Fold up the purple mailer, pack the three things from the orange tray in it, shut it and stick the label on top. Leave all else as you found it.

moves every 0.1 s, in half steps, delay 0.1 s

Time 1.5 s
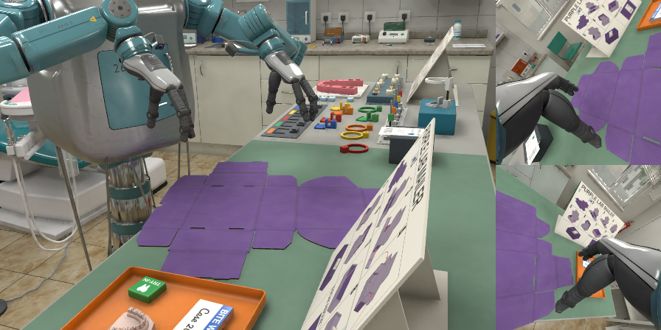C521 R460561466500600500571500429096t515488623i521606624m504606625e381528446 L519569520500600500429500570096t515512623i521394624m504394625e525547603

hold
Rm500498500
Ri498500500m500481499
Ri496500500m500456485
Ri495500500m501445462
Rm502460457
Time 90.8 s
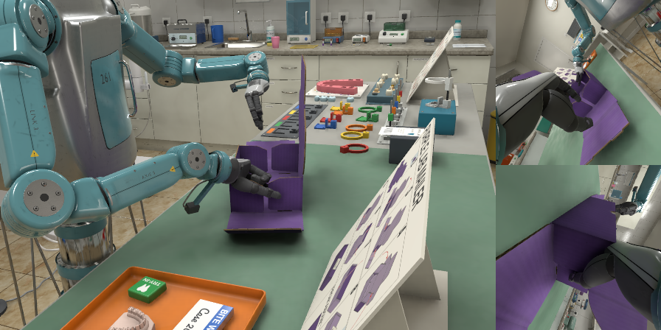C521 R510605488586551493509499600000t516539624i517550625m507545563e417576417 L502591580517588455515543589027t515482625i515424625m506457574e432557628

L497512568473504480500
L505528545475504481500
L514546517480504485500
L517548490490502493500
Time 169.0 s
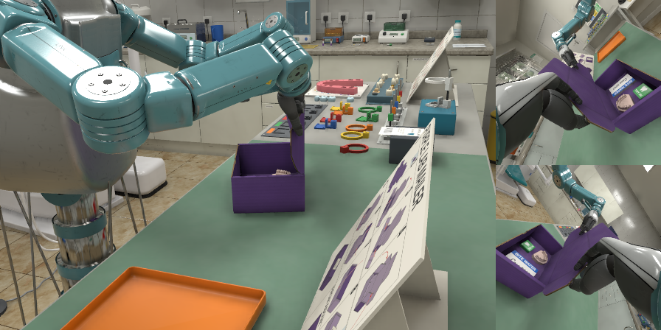C521 R521566482519594529512469594010t512529624i516564624m506543570e454537406 L523566550517594470493532595017t513476625i515433625m506456574e455550615

R490502507507534517500i499503501m500500502 L491502494494464516500t503497500i500501500
R491502509507536517500t504500501i499503501m500501502 L491502491493464517500t503492499i501506499m500500499
R491502509509536516500t504500500i499501500 L491502491493466517500t503485497i502512497m500500497
R491502509510536515500t504502500 L491502491492466516500t503479494i502518495
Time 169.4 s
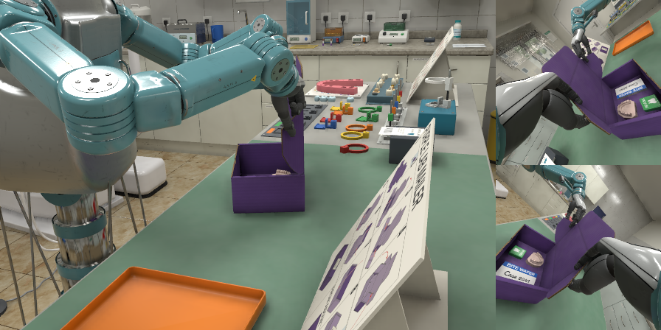C521 R519566483515595529539468586013t512527624i516566625m507543573e450536403 L521566549514594470465533588015t513475625i516433625m506456574e450552618

R493502510511536512500i499499500 L490500490489464513500t504481494i502516495m500500497
R491502511511536509500t504503500i500497500 L490500490488464511500t505483494i502514495m500500497
R491504511510532507500t503505499i500496499 L492500489489468508500t506484495i502513495m500500497
R491504511512524506500t504514496i502487496m500500497 L492500489489474505500i501513495m500500497
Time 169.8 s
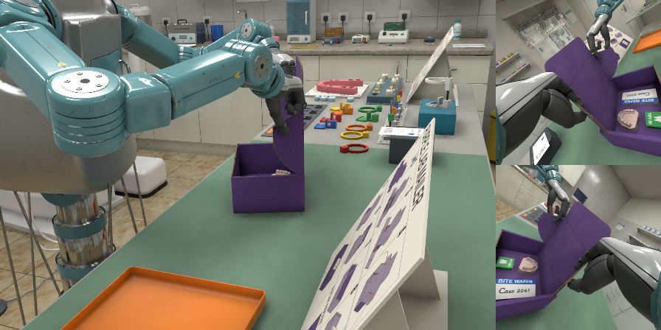C521 R517566486515594532563466570012t512528624i515567626m507543574e447537400 L519567547512594467441534573000t511464622i518444623m507456570e446555620

R492504513513504501500t504522493i503479493 L491500487490496500500t506485495i501513495m500500497
R493504515511482495500t504522493i503480493m500500497 L491502487491516494500t506484495i501513495m500500497
R494502512507472493500m500500497 L492504489491528491500t506484494i502514494m500500497
R494500509506468491500i502488495m500500497 L493504490491532491500t506484494i502514494m500500497
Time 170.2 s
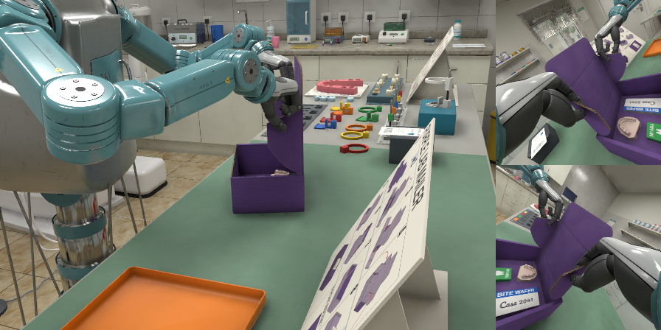C521 R515567489515591538565462565000t513539622i517555622m507543571e446539400 L517567544513591461438538568000t511460622i517447623m507456566e443557621

R496500505507466490500t504515494i502488495m500500497 L495502493491536491500
R500500503507464490500i502488495m500500497 L497502495493538490500
R500500503505462489500t503515494i502487495m500500497 L498502497496538491500m500499499
R498500504505462489500m500500497 L498502497496538491500
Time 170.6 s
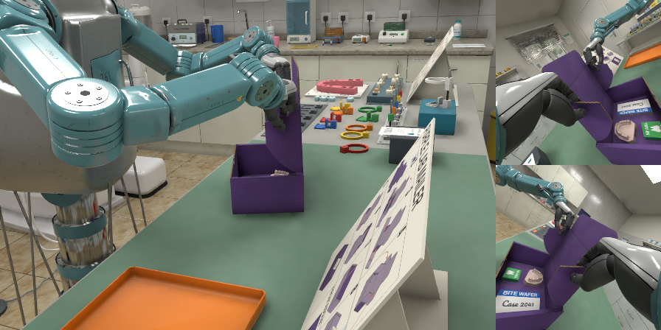C521 R514568490510588546545455577000t514540622i517554622m507543567e447541402 L516567543509588453460546579000t513460622i517447623m507456564e445557618

R497500502506462491500t502516494m500500497 L498502497494538492500
R497500502506464491500i502486494m500501498 L498502497494536492500
R500498503503476493500m500501498 L499502498497524495500t502484494i503515493
Re509496506
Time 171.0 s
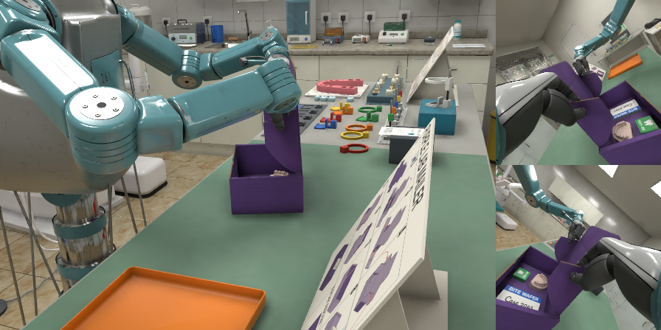C521 R514568490504586551519449584000t516540622i517554623m507544564e450545408 L516567542501586449485551585000t514460622i517447623m507455563e451556613

L496500498500502500500
hold
Rt499517493
R498502501t499515494 L498504497499500498500t500486494i501515493
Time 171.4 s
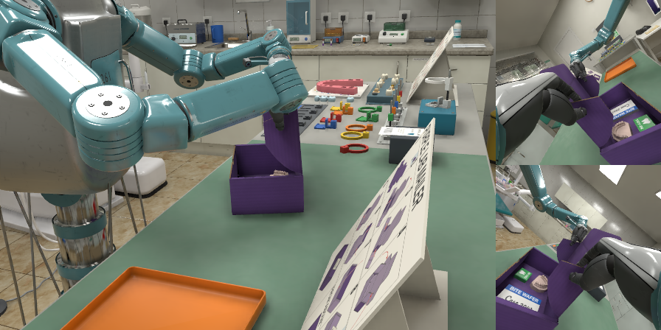C521 R514567490503586551515449585000t516540622i517554623m507545563e452544409 L515567542500586448489551585000t515459622i519446623m507455563e452556612

R487504499497500492500t498514495i502488495 L487506495500500493500t499488495i500513494
R473508497494498485500t498512495i502489495 L471510494501500484500t499489496i500512495
R466510497493498480500t498512496i502490496 L464512491499500478500t499490496i500511495
R466510497491498480500t498511496 L464514494499502478500t500491497
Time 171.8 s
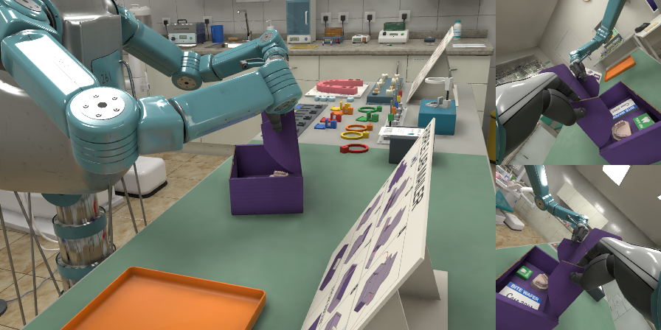C521 R512568490507587550512450586000t516540622i517554623m507545563e449545406 L513568542505586448492552585000t513460622i517446623m507455563e449558614

R468514500488498479500 L465518495499502478500i501510496
R470518502482500478500t497510496i501491496 L467520499500504476500
R469522505479500478500 L467526499500506473500t500491497
R472522502479500478500 L473526500502506474500t500492497
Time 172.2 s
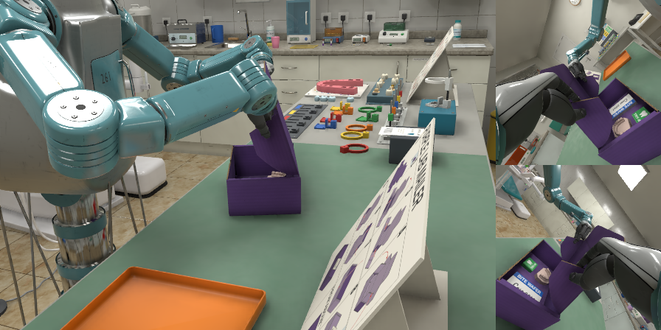C521 R505571489521589541504457590000t516540623i517554623m507545563e444544401 L506571541519583448502553585000t513460622i517446623m507455563e440562618

R482514503488500486500 L483518500501506484500
hold
L499506498
hold
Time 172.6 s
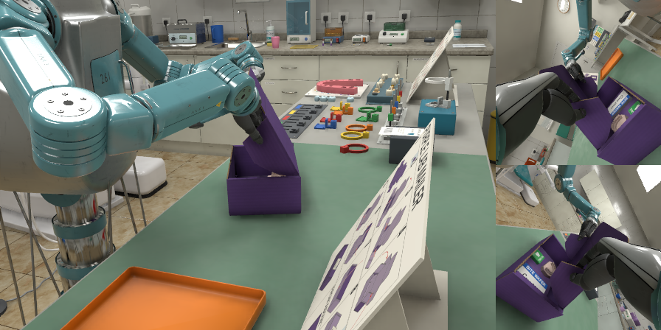C521 R502574489530589533500465594000t515540622i517553623m507545563e442542398 L503573541528581448511551585000t513460622i517446623m507455563e435564619

R500504503497498500500 L498506497499500498500
R491512504489500491500 L489516498500502490500
R479522505480502482500 L478526501502506479500
R473526504477502477500 L475532503506508474500t499493498
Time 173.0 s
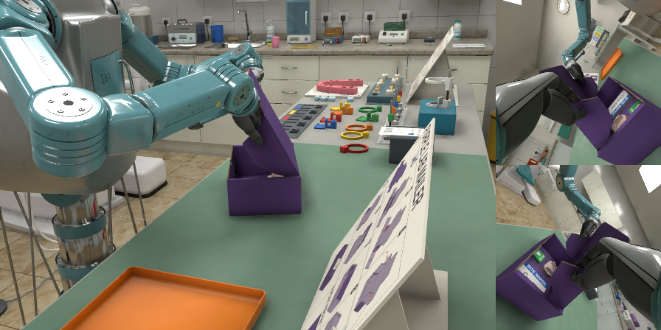C521 R501575489533589531499468595000t514540622i517553623m507545563e441542398 L502574541530579447513551585000t513460622i517446623m507455563e434565619

R475528503475502476500 L477534502506510474500
R478530503474504477500 L480534502508510473500
R480532502474508477500e496516505 L481536504506510471500
R482530503475508476500 L483536504508510473500
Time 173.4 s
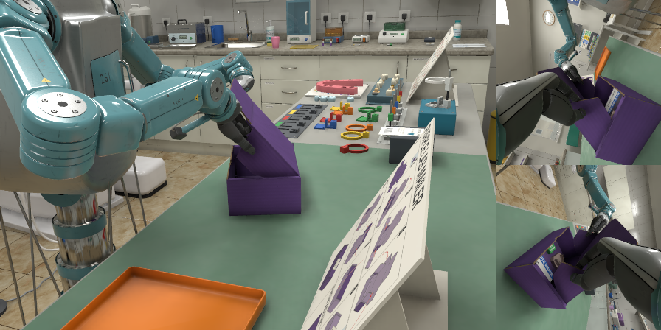C521 R496580489550586515496485599000t513540622i517553623m507545563e439543397 L498580542543574448528544585000t512460622i517446624m507455563e427567621

R488528504478508479500 L487534502508510477500
R495518503486506488500 L491522501505506487500
L497512500
hold
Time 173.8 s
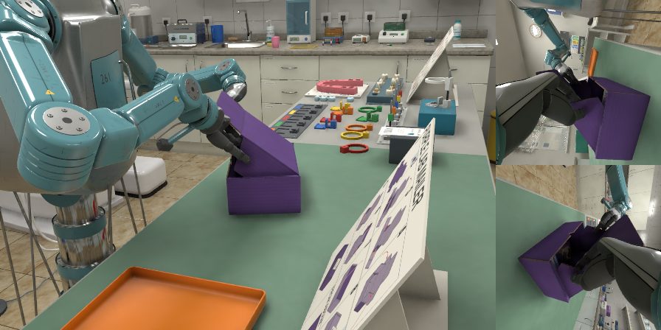C521 R494585489563578500500499600000t513540622i517553623m507545563e437548399 L495584543552568448539535585000t511460622i517445624m507455563e422569621

hold
Lt500495498i501509496
Lt500498500i500503499
Lt500501500i500499500
